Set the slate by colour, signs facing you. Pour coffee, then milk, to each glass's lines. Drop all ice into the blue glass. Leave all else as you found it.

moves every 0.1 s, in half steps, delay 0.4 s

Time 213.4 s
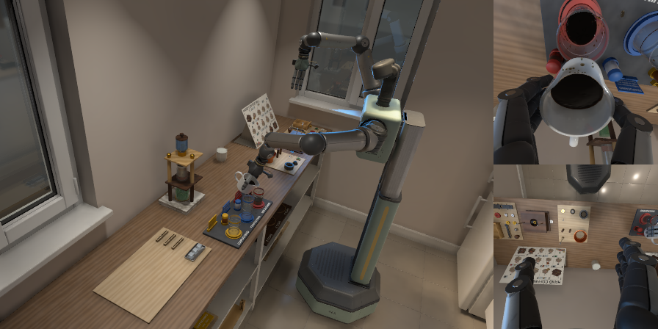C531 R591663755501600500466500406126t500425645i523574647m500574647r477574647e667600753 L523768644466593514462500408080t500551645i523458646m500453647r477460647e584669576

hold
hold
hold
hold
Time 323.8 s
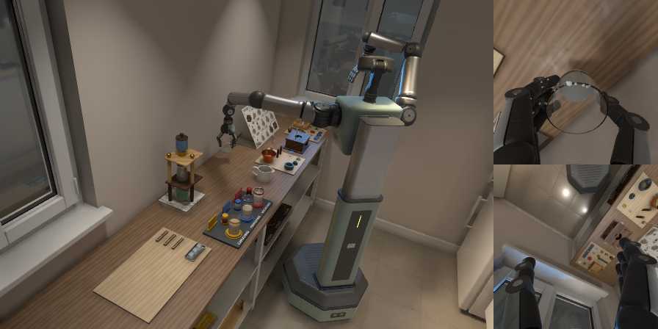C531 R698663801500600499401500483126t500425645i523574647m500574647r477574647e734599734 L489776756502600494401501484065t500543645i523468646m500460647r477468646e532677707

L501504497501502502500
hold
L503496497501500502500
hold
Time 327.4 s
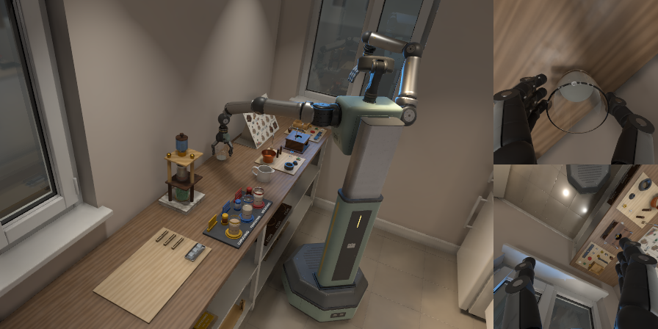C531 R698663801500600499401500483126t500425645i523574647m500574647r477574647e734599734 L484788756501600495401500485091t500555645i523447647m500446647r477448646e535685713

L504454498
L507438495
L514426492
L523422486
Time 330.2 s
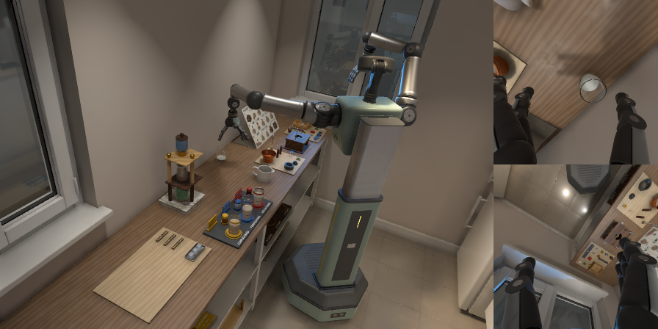C531 R698663801500600499401500483126t500425645i523574647m500574647r477574647e734599734 L498757749501600495401500484126t500575645i523399630m500426647r477398630e526668688

L572494490t500493500m500510500e498488479
L574498491t500494499m500511499
L565502491t500494499m500511500
L551504492t500494499m500511500
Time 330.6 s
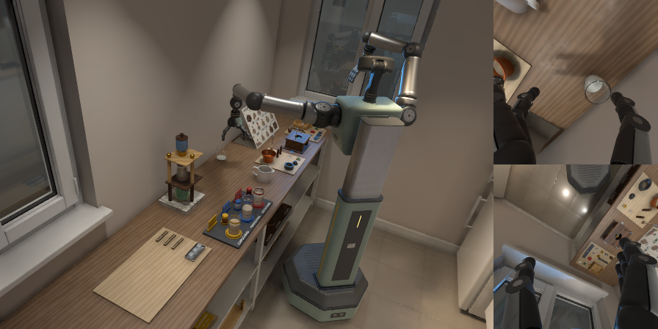C531 R698663801500600499401500483126t500425645i523574647m500574647r477574647e734599734 L504756748501600495401500484109t500564646i523398629m500438647r477397629e525668684

L535504495t500493500m500511500
L520502496t500492500m500512500
L510500498t500491500m500512500
Lt500491500m500512500
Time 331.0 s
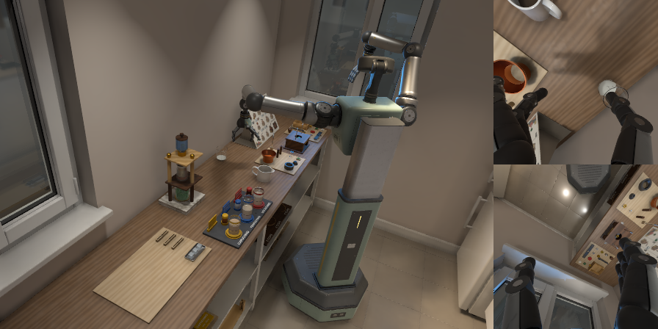C531 R698663801500600499401500483126t500425645i523574647m500574647r477574647e734599734 L518756747500600495401499484089t500556645i523398629m500450647r477397629e525668680

Lt500491500m500512500
Lt500491500m500512500
Lt500491500m500505500
Lt500490500m500505500
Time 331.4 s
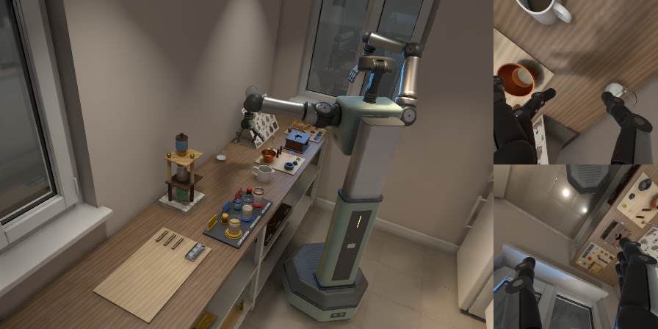C531 R698663801500600499401500483126t500425645i523574647m500574647r477574647e734599734 L522757746501600495401500484067t500548645i523398629m500464647r477397629e525669680

Lt500489500m500504500
Lt500488500 B499501503
Lt500488500 B494505513
Lt500496499i500501501m500508498r500501501 B487511529
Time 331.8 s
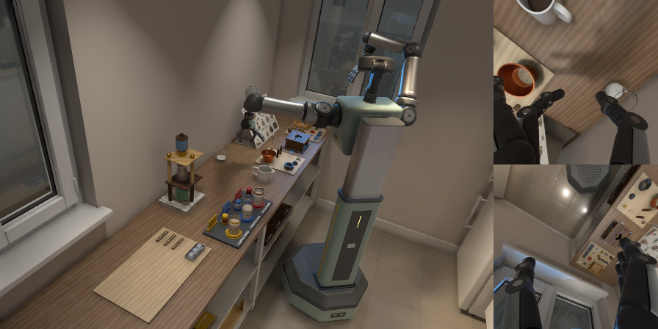C531 R698663801500600499401500483126t500425645i523574647m500574647r477574647e734599734 L522757746501600495401500484047t500540645i523398629m500475647r477397629e525669680

L499498492t500499500i500499500m500501500r500500501 B481516545
Lt500497500m500499500 B475521558
B471523565
B469525570
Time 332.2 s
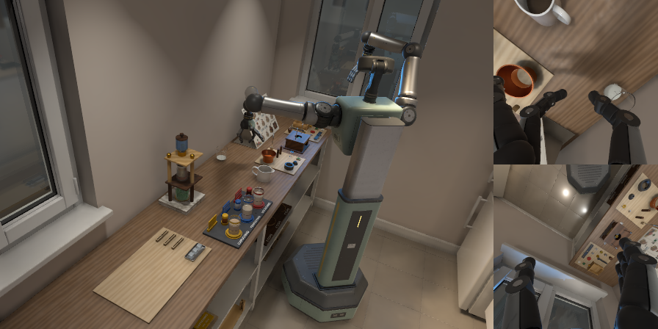C531 R694663801500600499402500480126t500425645i523574647m500574647r477574647e729599734 L519757742501600494402500482030t500526645i523398629m500479647r477397629e523669671

B469524570
B471523565
B475520557
B480516546
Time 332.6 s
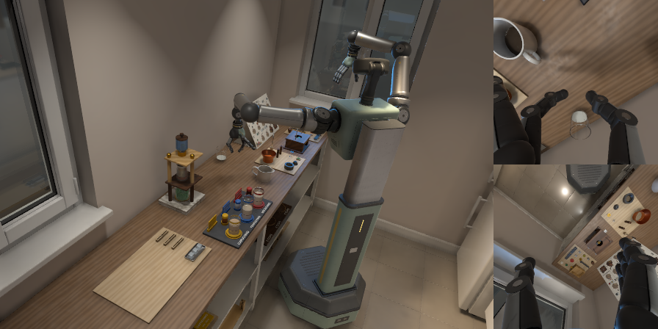C531 R667663791501600499406500466126t500425645i523574647m500574647r477574647e714599731 L503757706502600495406500467027t500524645i523397628m500480646r477397629e518669640

B487511532
B494506516
B498504510
B496509517
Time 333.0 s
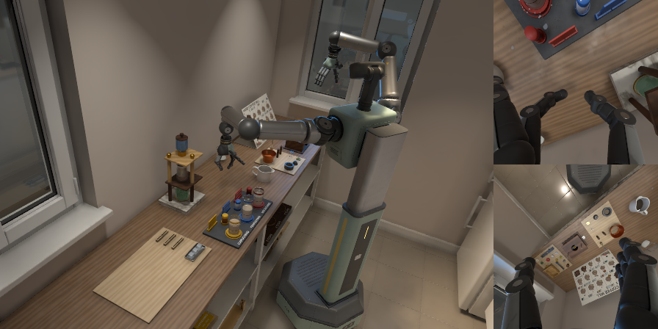C531 R635662772501600499415501448126t500425645i523574647m500574647r477574647e693599724 L491757657503600496414500449026t500523645i523397629m500479646r477398629e518669597

B492517533
B488525547
B485532560
B483536567
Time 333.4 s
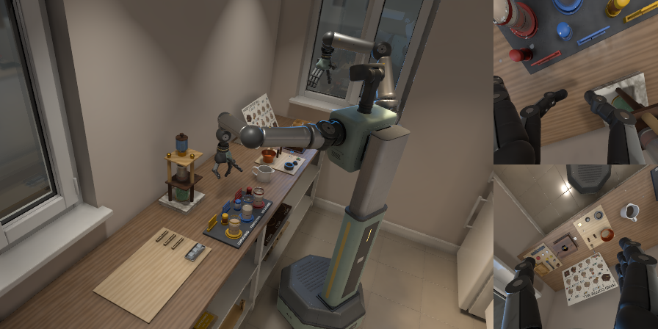C531 R624663766501600499419500442126t500425645i523574647m500574647r477574647e683600720 L489757640503600496418500443026t500523645i523397629m500479646r477398629e520668579

B482537571
B483535568
B484532563
B486527554
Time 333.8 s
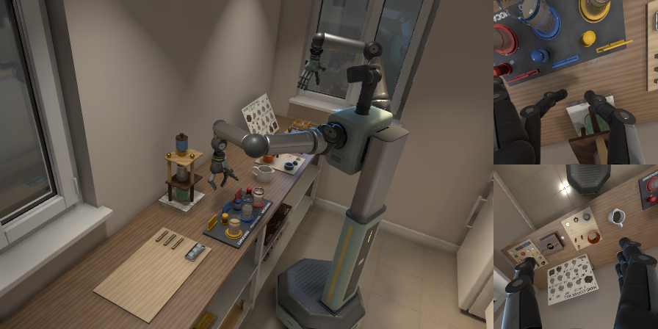C531 R598663747501600499428500430126t500425645i523574647m500574647r477574647e662599710 L484757602504600496428500431026t500523645i523397629m500479646r477398629e525669543

B490521543
B494514528
hold
hold
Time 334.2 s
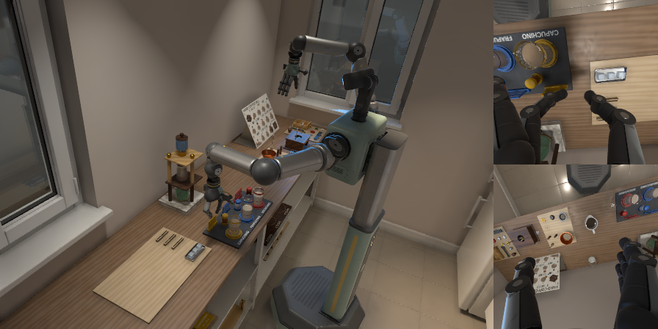C531 R568663717501600500444501417126t500425645i523574647m500574647r477574647e640599695 L485757553505600497443500418026t500523645i523397629m500479646r477398629e537669505

hold
hold
hold
hold
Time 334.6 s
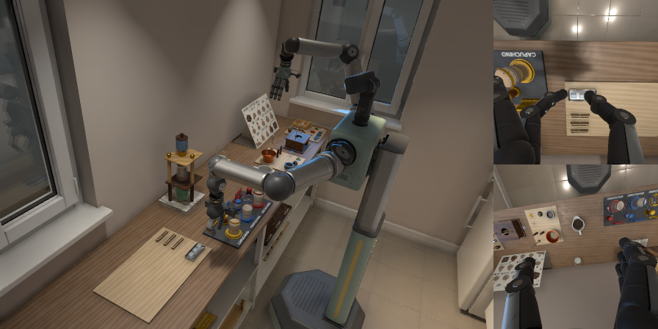C531 R560662705501600500449501414126t500425645i523574647m500574647r477574647e634599690 L488757536504600498448500414026t500523645i523397629m500479646r477398629e541669496

hold
hold
hold
hold
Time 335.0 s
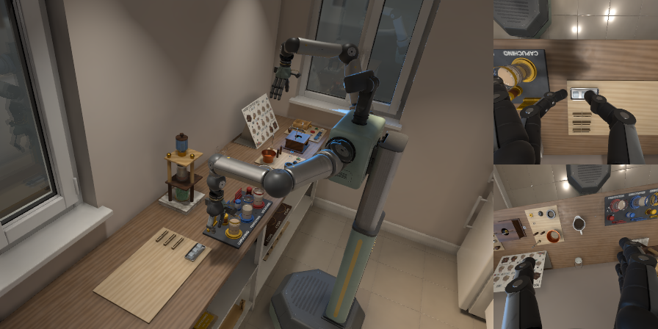C531 R560663707501600500449500414126t500425645i523574647m500574647r477574647e635599691 L488757538505600497448500414026t500523645i523397629m500479646r477398629e541669496

L503492501
L502486499500502500500
L500486500500508500500e496486506
L497488503501516502500e492484512
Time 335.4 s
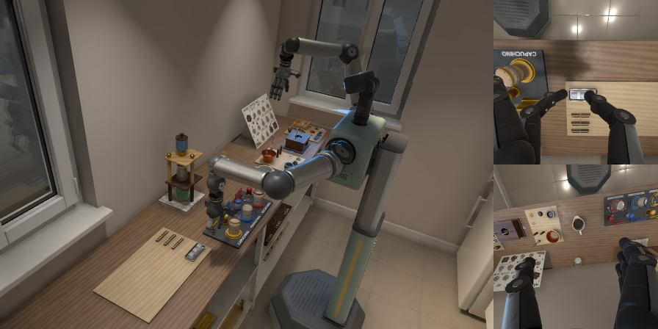C531 R560663707501600500449500414126t500425645i523574647m500574647r477574647e635599691 L488757537505600497448500414026t500523645i523397629m500479646r477398629e541669496

L491498510501528502500
L487510512501538502500
L485520510501546502500
L483528511503550501500
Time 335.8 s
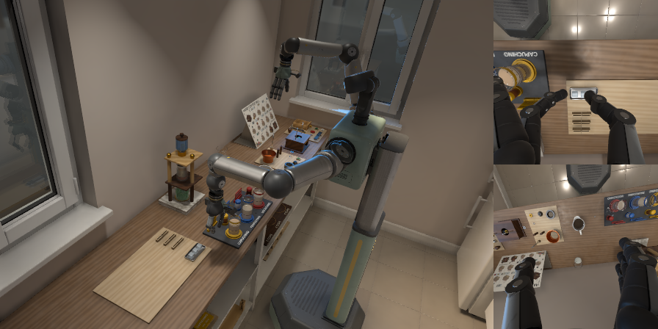C531 R560663707501600500449500414126t500425645i523574647m500574647r477574647e635599691 L488756537505600497446500416026t500523645i523397629m500479646r477398629e541668496

L484532513503552501500
L483532511501550502500
L483534511501550502500
L482534514503550501500
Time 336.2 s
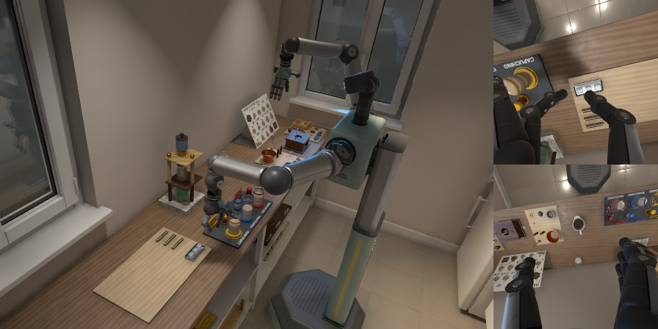C531 R560663707501600500449500414126t500425645i523574647m500574647r477574647e634599690 L484758540502600497422500437026t500523645i523397629m500479646r477398629e538666500

L484534513503550501500e481514523
L483536511503550501500e481522523
Re492502497 L483538511503552501500e482522525
L482538514503552501500e481522527
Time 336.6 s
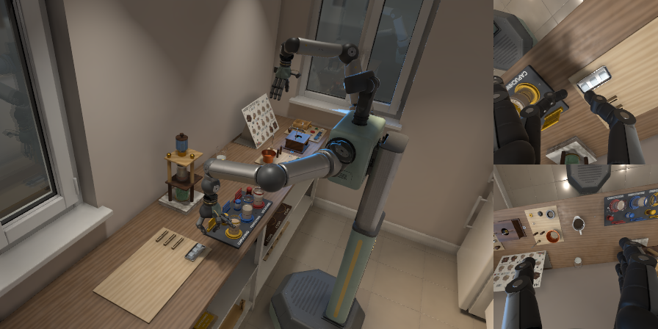C531 R560663707501600500449500414126t500425645i523574647m500574647r477574647e635599690 L480766542501600497404500470026t500523645i523397629m500479646r477398629e534667505

L483538511503548501500e483524526
L485538510503546501500e483518526
L489536509501540502500e485518526
L491530510500530500500e485520526
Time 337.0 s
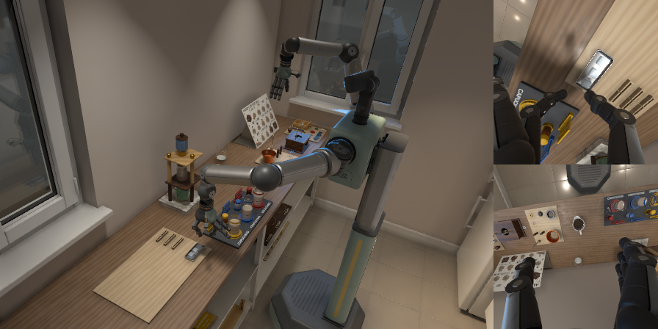C531 R560663707501600500449500414126t500425645i523574647m500574647r477574647e635599691 L476774545500600498400500504026t500523645i523397629m500479646r477398629e531670508

Re492502497 L496522506500516500500e490518517
L499512503501508502500
hold
hold
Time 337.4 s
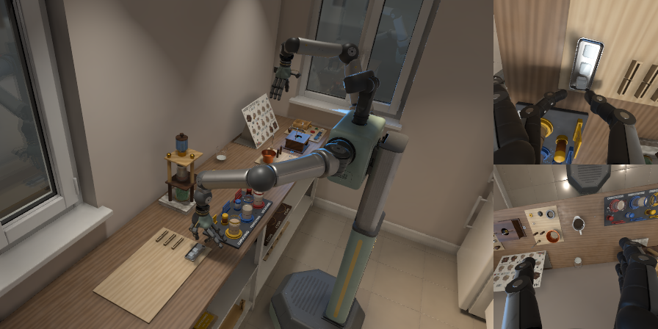C531 R560663707501600500449500414126t500425645i523574647m500574647r477574647e635599691 L472783547500600500407500537026t500523645i523397629m500479646r477398629e528674513

hold
hold
hold
hold
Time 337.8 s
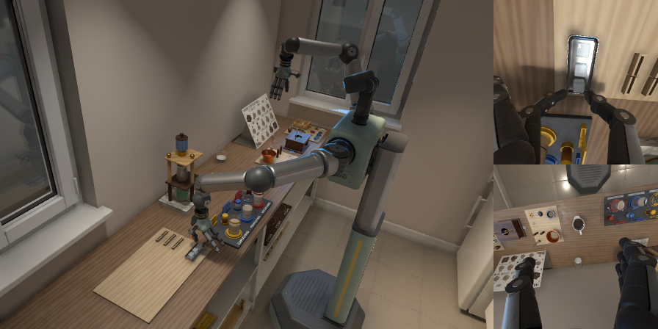C531 R560663707501600500449500414126t500425645i523574647m500574647r477574647e635599691 L471787548500600500411500545026t500523645i523397629m500479646r477398629e527677515

L504498498
hold
hold
hold
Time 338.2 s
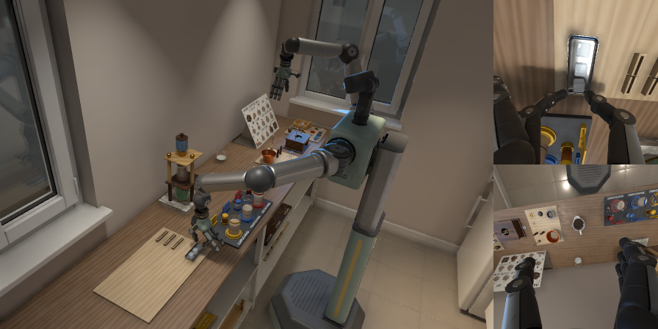C531 R560663707501600500449500414126t500425645i523574647m500574647r477574647e635599691 L471786548500600500411500545026t500523645i523397629m500479646r477398629e527677515

L500500500500498500500
L498504501499496498500
L498506501499496498500
L496506502500494500500
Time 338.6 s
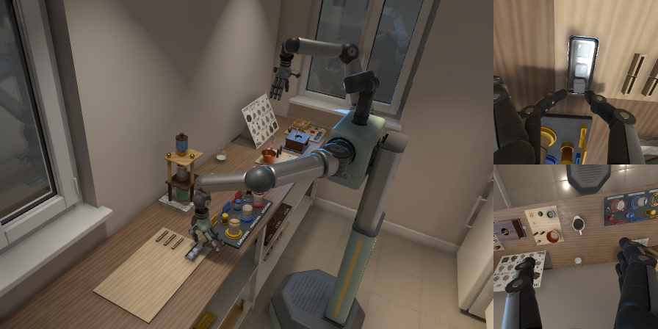C531 R560663707501600500449500414126t500425645i523574647m500574647r477574647e635599691 L471787547500600500411500545026t500523645i523397629m500479646r477398629e527677514

L499506503
L501506502
L500506500
L502508499
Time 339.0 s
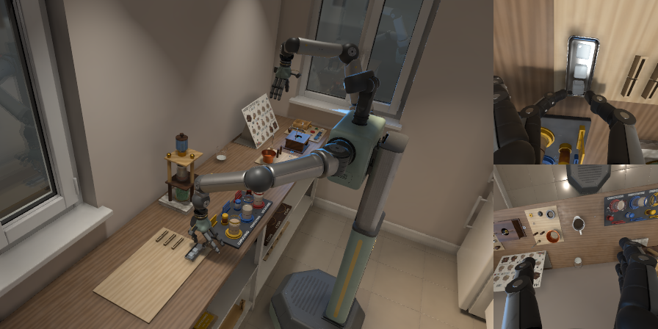C531 R560663707501600500449500414126t500425645i523574647m500574647r477574647e635599691 L470788547501600500409501542026t500523645i523397629m500479646r477398629e526678516

L504508500
L504504500
L503502501
L503502501
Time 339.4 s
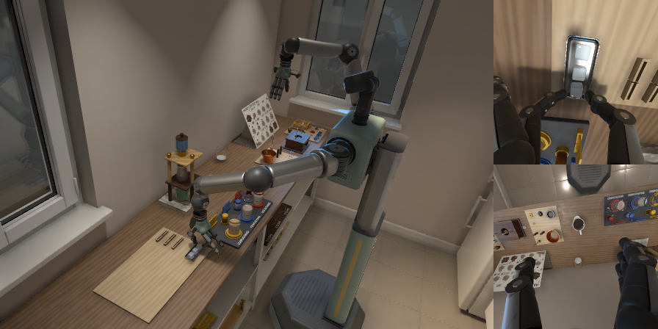C531 R560663707501600500449500414126t500425645i523574647m500574647r477574647e635599691 L469790548500600500409500541026t500523645i523397629m500479646r477398629e526679517

L503502501
L503502501
L503504501
L503498501
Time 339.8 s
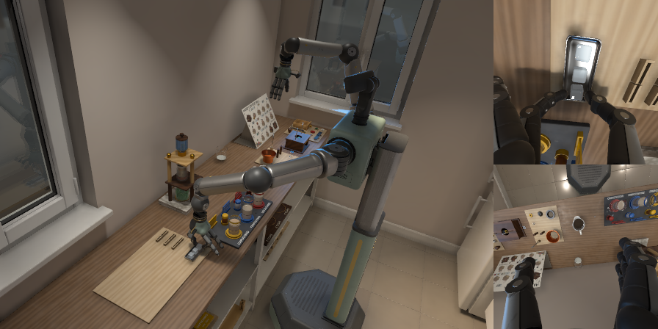C531 R560663707501600500449500414126t500425645i523574647m500574647r477574647e635599691 L470792548500600500409500541026t500523645i523397629m500479646r477398629e525680518

L504496498
hold
hold
hold
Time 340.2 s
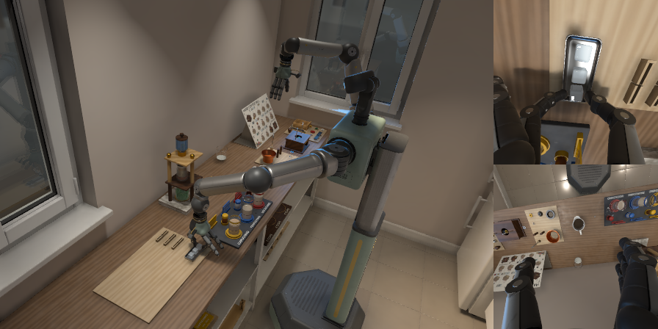C531 R560663707501600500449500414126t500425645i523574647m500574647r477574647e635599691 L470792548500600500409500541025t500522645i523397629m500479646r477398629e525680518

hold
hold
L503496501t500498500m500501500
Lt500495500m500504500
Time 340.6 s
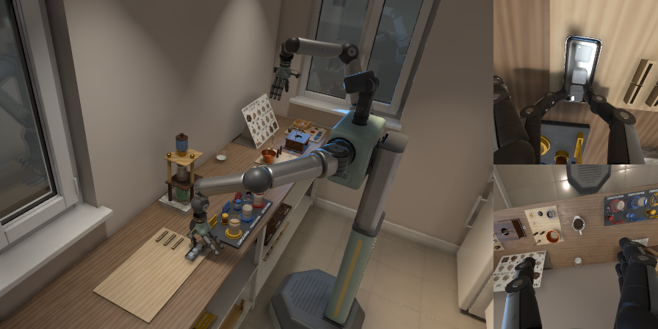C531 R560663707501600500449500414126t500425645i523574647m500574647r477574647e635599691 L470792547500600500409500541026t500522645i523397629m500479646r477398629e525680518

Lt500495500
Lt500495500m500504500
Lt500498499
Lt500495498i500502502m500507497r500503502
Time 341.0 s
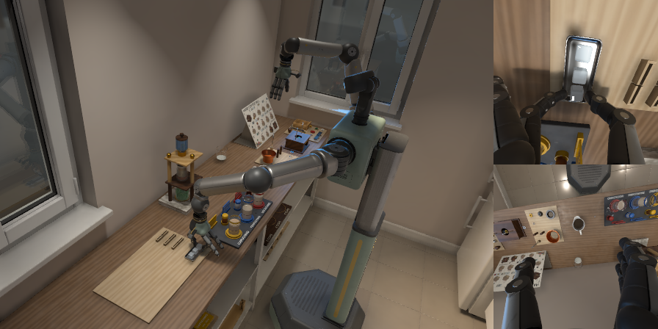C531 R560663707501600500449500414126t500425645i523574647m500574647r477574647e635599691 L470792547500600500409500541025t500522645i523397629m500479646r477398629e525680518

Lt500493497i500506505m500512495r500506505
Lt500492497i500507506m500513495r500506505
L503496501t500492497i500506505r500506505
L503492501i500506505r500506505
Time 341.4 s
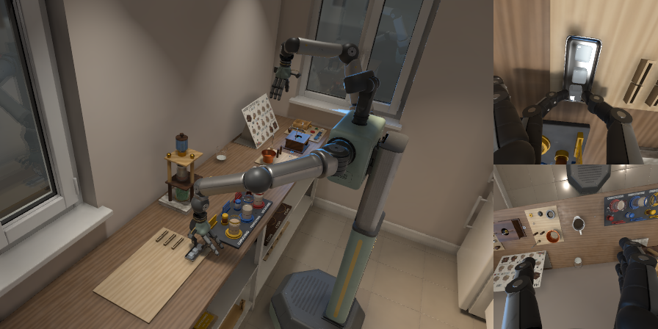C531 R560663707501600500449500414126t500425645i523574647m500574647r477574647e635599691 L470792547500600500409500541019t500518645i523397629m500482647r477398629e525680518

L503484501i500506505r500507505
L503476501i500507505r500507504
L504472500
L504472498r500506503
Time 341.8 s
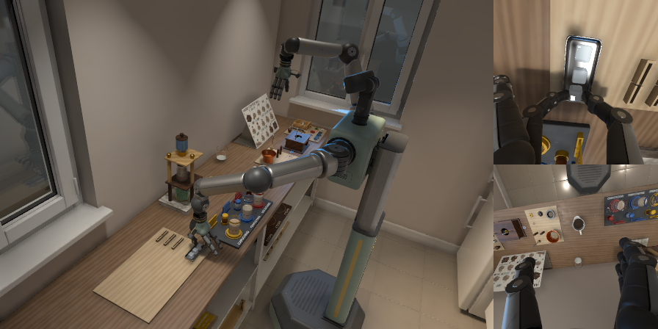C531 R560663707501600500449500414126t500425645i523574647m500574647r477574647e635599691 L470792547500600500409500541017t500517644i523404635m500483646r477405635e525679517

L502472499i500502501r500507504
L503480501
Li500502501r500506503
Li500503502
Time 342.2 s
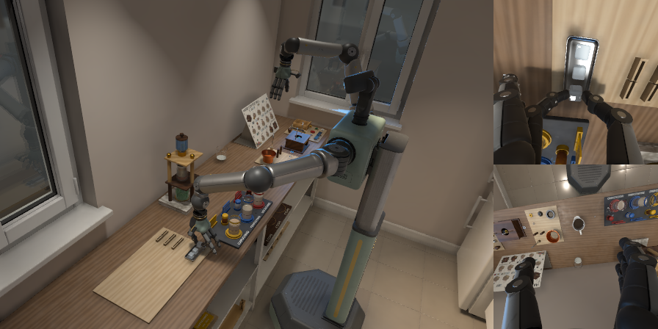C531 R560663707501600500449500414126t500425645i523574647m500574647r477574647e635599691 L470788548500600500409500541017t500517644i523410639m500483646r477412640e526678516

hold
hold
L510490509
L520482518500502500500
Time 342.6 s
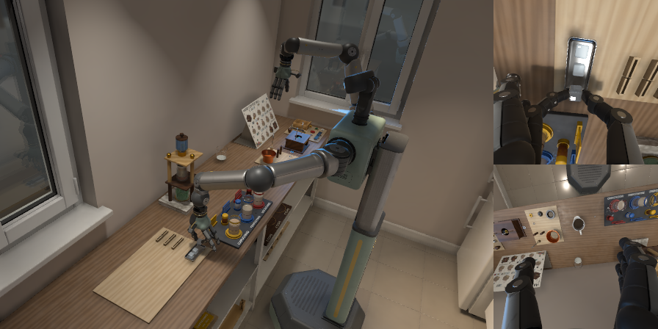C531 R560663707501600500449500414126t500425645i523574647m500574647r477574647e635599691 L470784547500600500409500541017t500517644i523413641m500483646r477419644e527676515

L533468534500508500500
L546458548500512500500
L556450564500514500500
L565446569500514500500
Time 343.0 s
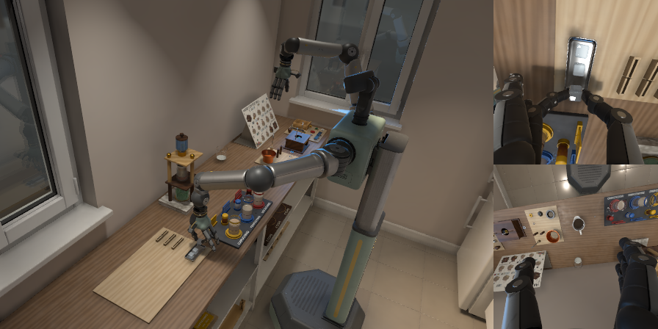C531 R560663707501600500449500414126t500425645i523574647m500574647r477574647e635599691 L471783549500600500409500541017t500517644i523415642m500483646r477421645e527676514

L570442575500516500500e498476505
L570444577499518498500e490476519
L574448582499518498500e486476525
L578450585501518497500e484464535
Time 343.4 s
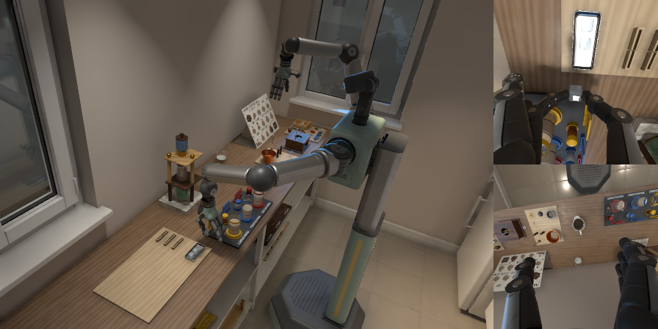C531 R560663707501600500449500414126t500425645i523574647m500574647r477574647e635599691 L479776558500600500412500548017t500517644i523415643m500483646r477421645e528673512

L579452587501520497500e481460544
L580456590500520500500e478456558
L582466590500520500500e477458572
L579478587500520500500e478466578
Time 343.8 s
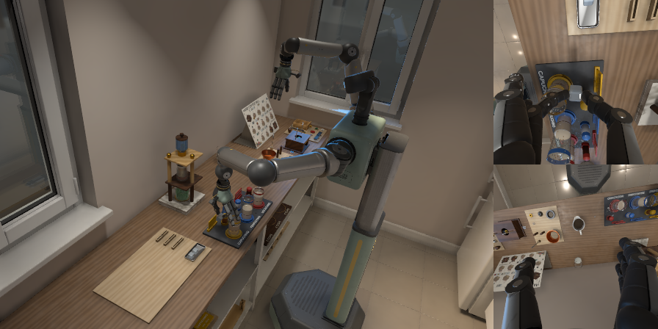C531 R560663707501600500449500414126t500425645i523574647m500574647r477574647e635599691 L494764574500600500419500559016t500517644i523415643m500483646r477421645e527668514

L567498570499516498500
L553510556501512497500
L533516534502508499500
L517516515
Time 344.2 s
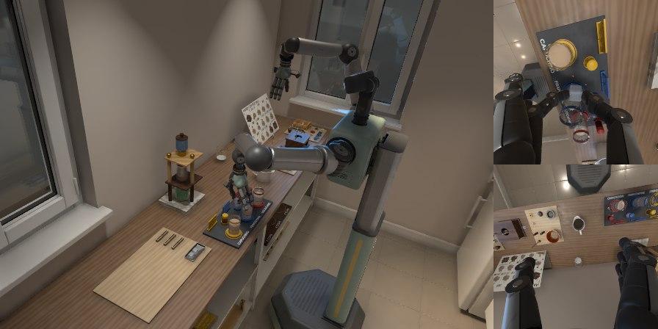C531 R560663707501600500449500414126t500425645i523574647m500574647r477574647e635599691 L513755596500600500430500572016t500517644i523415643m500483646r477421645e522657530

L509508505500502500500
hold
hold
hold
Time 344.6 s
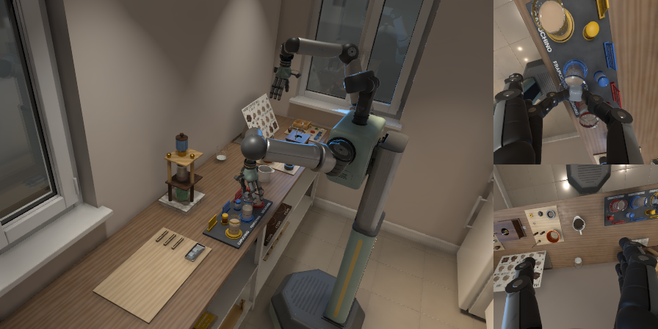C531 R560663707501600500449500414126t500425645i523574647m500574647r477574647e635599690 L522757606500600500436500577016t500517644i523415643m500483646r477421645e520658539

hold
hold
L500500500
hold
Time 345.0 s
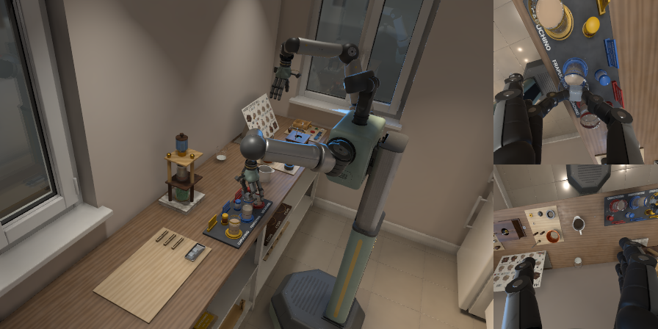C531 R560663707501600500449500414126t500425645i523574647m500574647r477574647e635599690 L523758607500600499437501577016t500517644i523415643m500483646r477421645e519658539

hold
hold
L504498498
L506500498
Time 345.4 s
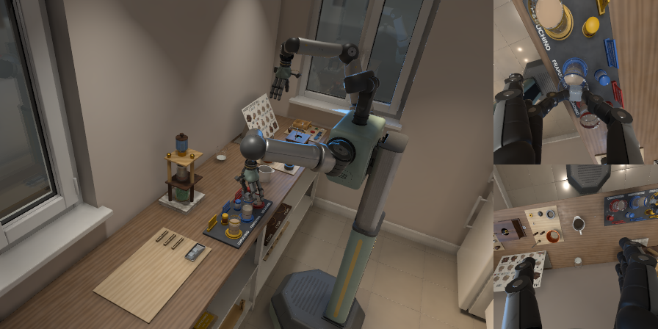C531 R560663707501600500449500414126t500425645i523574647m500574647r477574647e635599690 L523758607500600499437501577016t500517644i523415643m500483646r477421645e519658539

L506500498
L506500498
L506500498
L506500500t500494498m500509497r500501500
